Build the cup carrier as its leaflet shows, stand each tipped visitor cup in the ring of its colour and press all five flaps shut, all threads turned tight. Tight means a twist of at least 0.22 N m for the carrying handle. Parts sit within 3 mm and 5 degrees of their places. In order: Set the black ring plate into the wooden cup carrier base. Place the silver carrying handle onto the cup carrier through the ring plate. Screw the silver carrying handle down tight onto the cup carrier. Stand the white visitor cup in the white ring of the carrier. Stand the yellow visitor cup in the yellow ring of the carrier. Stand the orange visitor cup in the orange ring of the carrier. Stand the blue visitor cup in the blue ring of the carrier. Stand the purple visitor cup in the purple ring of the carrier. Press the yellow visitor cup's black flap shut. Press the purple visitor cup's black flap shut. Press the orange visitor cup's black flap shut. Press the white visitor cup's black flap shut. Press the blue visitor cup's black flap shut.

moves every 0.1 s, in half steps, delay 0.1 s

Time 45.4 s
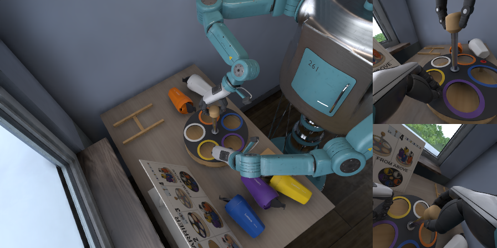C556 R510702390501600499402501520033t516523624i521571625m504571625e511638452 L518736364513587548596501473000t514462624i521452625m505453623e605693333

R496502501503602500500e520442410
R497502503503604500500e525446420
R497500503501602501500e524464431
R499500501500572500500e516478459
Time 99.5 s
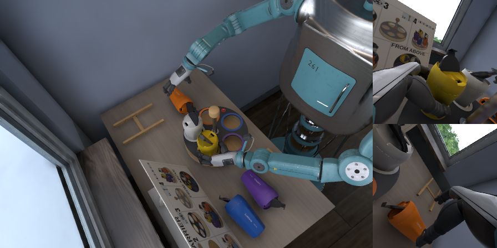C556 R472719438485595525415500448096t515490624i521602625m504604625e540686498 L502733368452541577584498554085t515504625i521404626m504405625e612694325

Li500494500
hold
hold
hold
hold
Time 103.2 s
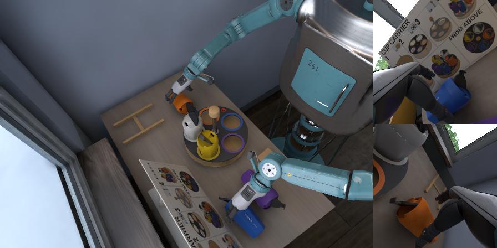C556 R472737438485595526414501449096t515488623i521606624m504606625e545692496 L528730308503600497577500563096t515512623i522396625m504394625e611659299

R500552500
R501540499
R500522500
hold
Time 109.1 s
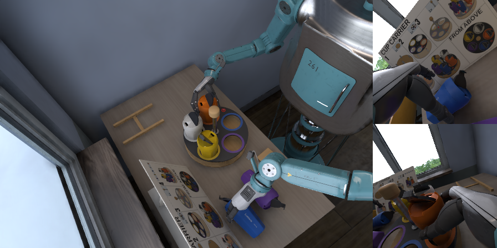C556 R503726413524545414404501474074t515501626i521590626m504590625e581709489 L528730308503600497577500563096t515512623i522396625m504394625e611659299

R500510500t500508501i500495500m500498500
Rt500499500i500501500m500501500
Rt500499500i500501500m500501500
Rt500499500i500502500m500502500
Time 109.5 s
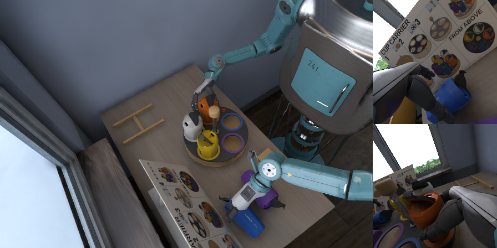C556 R503728413524545414403501474079t515498625i521593626m503592625e581709489 L528730308503600497577500563096t515512623i522396625m504394625e611659299

Rt500499500i500502500m500503500
Rt500495499i500507500m500507500
Rt500492498m500512500
Rt500492498i500507499
Rt500495499m501505500
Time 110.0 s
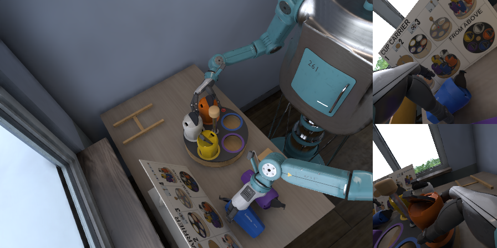C556 R503728413524545414404501474096t515491624i521601626m503603625e581709489 L528730308503600497577500563096t515512623i522396625m504394625e611659299

Rt500499500
Ri500501500
hold
hold
R494490520
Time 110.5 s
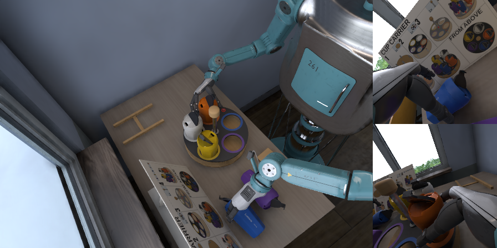C556 R503728413524545414404501474096t515490624i521602625m504604625e581709489 L528730308503600497577500563096t515512623i522396625m504394625e611659299

R488478542t501503501i500499500m500497500
R483464565t501505501i500497500m500495500
R480456579t500506501i500498500m500495500
R488448588t500504500i500501499m500495500
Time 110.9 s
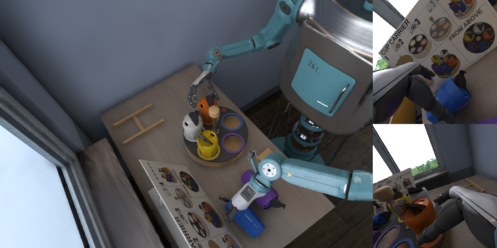C556 R500722425524545414403501474088t515495625i521596627m504599625e580705497 L528730308503600497577500563096t515512623i522396625m504394625e611659299

R501444589t500503499i500503498m500495500
R508446588t500503499m500495500
R508448582t500504500i500509498m500495500
R505460565t500506500m500495500
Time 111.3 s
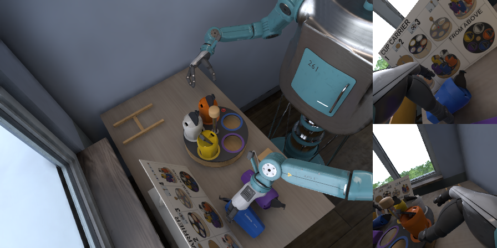C556 R501710444524545414403501474081t515499624i521596627m504593625e582699507 L528730308503600497577500563096t515512623i522396625m504394625e611659299

R504472544500498500500t500506500m500495500
R501486521t500505500m500495500
R501494507t500505500m500495500
Rt500505500m500495500
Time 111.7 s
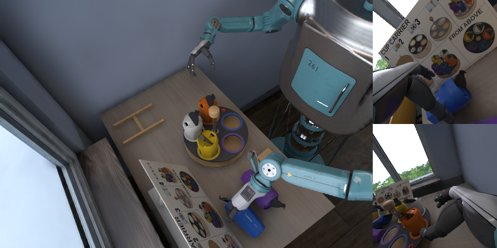C556 R501706450524545414404501473074t515506624i521602625m504587625e583697509 L528730308503600497577500563096t515512623i522396625m504394625e611659299

Rt500505500m500495500
Rt500504500m500495500
Rt500504500m500495500
Rt500504500m500495500
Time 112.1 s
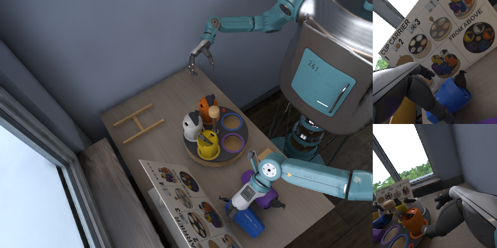C556 R501706450524545414404501473065t516511624i521602625m504581625e583697509 L528730308503600497577500563096t515512623i522396625m504394625e611659299

Rm500495500
Rt500503500m500495500
Rt500503500m500495500
Rm500495500
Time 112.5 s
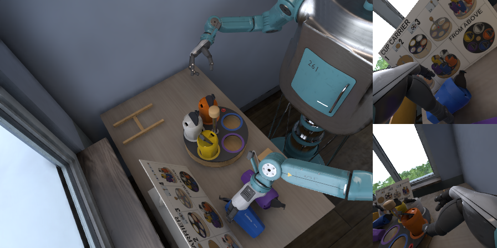C556 R501706450524545414404501473058t516515624i521602625m505575625e583697509 L528730308503600497577500563096t515512623i522396625m504394625e611659299

Rt500503500m500495500
Rm500495500
Rt500503500m500495500
Rm500495500
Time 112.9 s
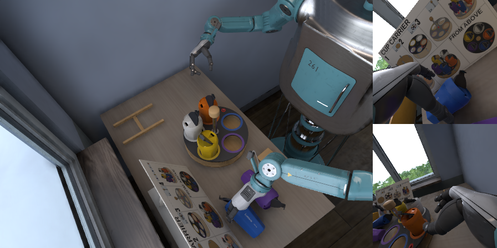C556 R501706450524545414404501473052t516518624i521602625m505568625e583697509 L528730308503600497577500563096t515512623i522396625m504394625e611659299

Rt500503500m500495500
Rm499495500
Rt500503500m499495500
Rm500495500
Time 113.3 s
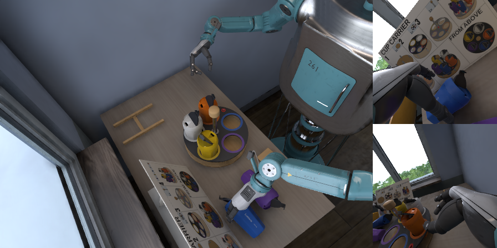C556 R501706450524545414404501473047t516521624i521602625m504562625e583697509 L528730308503600497577500563096t515512623i522396625m504394625e611659299

Rt500503500m500495500
Rm500495500
Rt500503500m500495500
Rm500494500
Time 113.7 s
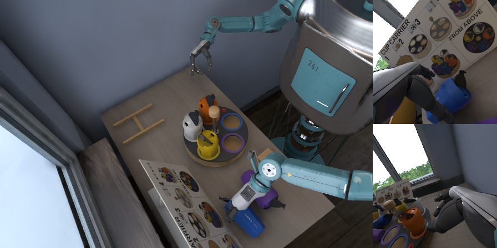C556 R501706450524545414404501473041t516523624i521602625m504556626e583697509 L528730308503600497577500563096t515512623i522396625m504394625e611659299

Rt499503500m500494500
Rt499503500
Rt500503500
Rt500503500
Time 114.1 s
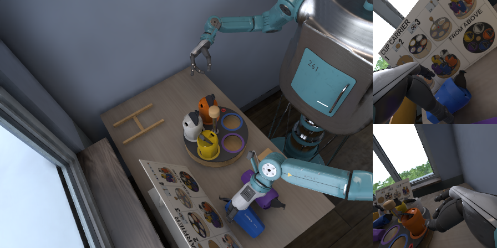C556 R501706450524545414404501473034t515527624i521602625m504550626e583697509 L528730308503600497577500563096t515512623i522396625m504394625e611659299

Rt500503500
Rt500503500
Rt500503500
Rt500503500
Rt500503500
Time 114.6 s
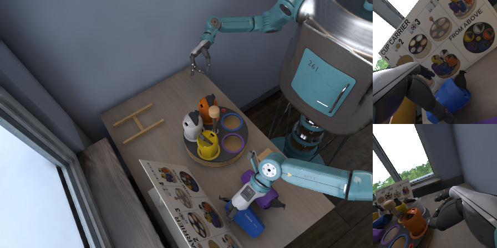C556 R501706450524545414404501473030t515531624i521602625m504550626e583697509 L528730308503600497577500563096t515512623i522396625m504394625e611659299

Rt500503500
Rt500503500
Rt500503500
Rt500503500
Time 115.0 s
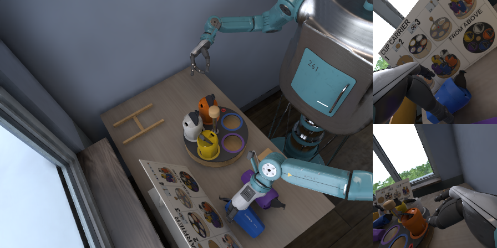C556 R501706450524545414404501473027t515534624i521602625m504550626e583697509 L528730308503600497577500563096t515512623i522396625m504394625e611659299

Rt500503500
Rt500503500
Rt500503500
Rt499503500
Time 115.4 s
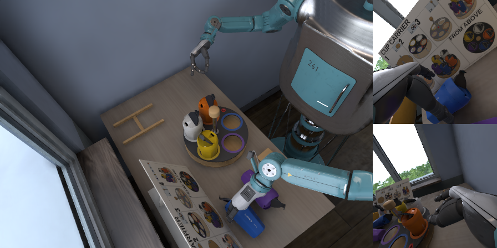C556 R501706450524545414404501473023t516538624i521602625m504550626e583697509 L528730308503600497577500563096t515512623i522396625m504394625e611659299

Rt499503500
Rt500503500 L500502500t500498501i500502501m500502500
Rt500502499i500499500m500500499 L500520500t500497501m500501500e496504504
Rt501512495i500492502m501496497 L500542500t500486504i499509503m500505501e494514508
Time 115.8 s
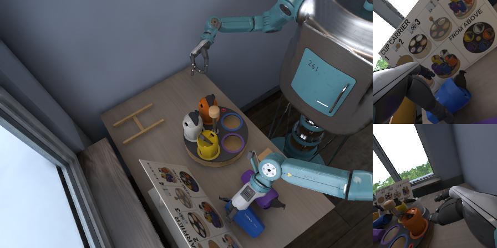C556 R501706450524545414404501473020t515541625i521602625m504550626e583697509 L528730308503600497577500563096t515512623i521397625m504395625e611659299

Rt500502500i500499500m500501500 L500554500t500498500i500501500m500501500
Ri501502499m500501501 L501556501t500501500m500502500
Ri501505498 L500548500i500496499
L500538500
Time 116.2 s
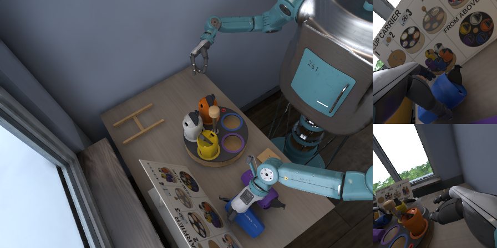C556 R501706450524545414404501473014t516544624i521595627m504551626e583697509 L528741308503600497577499563094t515508624i521399626m504397626e610665302

L500522500
hold
Rt501508497i500502500m500496498
Rt502520490i499493501m501492495 Lt500497500m500502500
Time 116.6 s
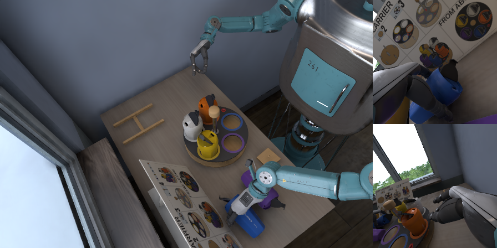C556 R501706450524545414404501473014t516544624i521595627m504551626e583697509 L528745308503600497577499563096t515509624i521398625m504397626e610667303

Rt504530483i499483502m501489493 Lt500492500i500506500m500507500
Rt502519490i500488502m501492496 Lt500488500i500510500m500511500
Rt499500500i500501500m500499500 Lt500488500i500510500m500512500
Rt497486508i500511499m499504503 Lt500495500i500509500m500505500
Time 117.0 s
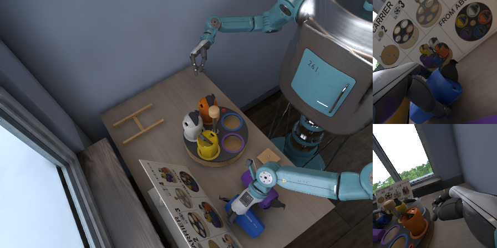C556 R501706450524545414404501473000t520567613i521583629m505542621e583697509 L528745308503600497577500563079t515499624i521406626m504406625e610667303

Rt496480509i500516497m499506503 Lt500494501i500502501m500501500
Rt497483508i500513497m499506503 Lt501479500i500510501m500505500
Rt498493503i500505499m500503501 Lt502465497i499519500m500510499
Rt498495502i500503499m500502501 Lt502461495i499524499m500513499
